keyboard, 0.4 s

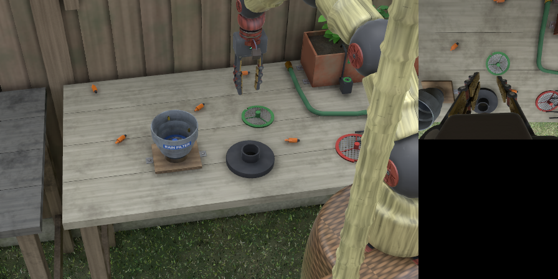R 110 1161 1483, 0 100 -1, 98 0 20, 44. Camera 1316, 0 68 73, 100 1 0

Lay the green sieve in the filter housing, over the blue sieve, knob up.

> d37 f72 w27 e3
